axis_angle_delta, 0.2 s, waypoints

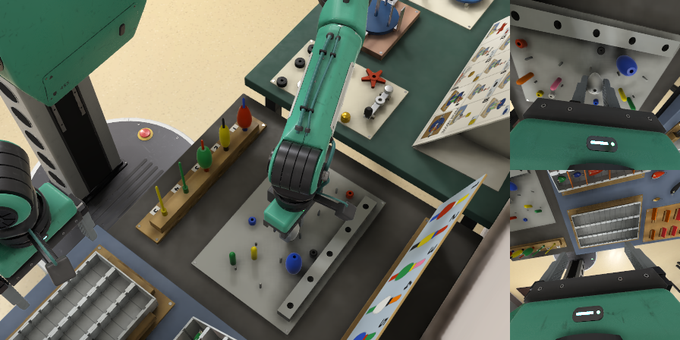R 452 -344 1063, 0 0 -100, 0 -100 0, 110. L 600 -3 804, 0 0 -100, 0 -100 0, 29. Base. Camera 858 -423 1797, -33 41 -85, 79 61 -2

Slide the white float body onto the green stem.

right position: 0.0 0.0 0.0; rotation: -0.59 -0.80 -0.01 0.1
left position: -1.3 -0.3 2.4; rotation: -0.55 0.56 -0.62 0.4; gripper: 1.9
base: 0.0 0.0 0.0
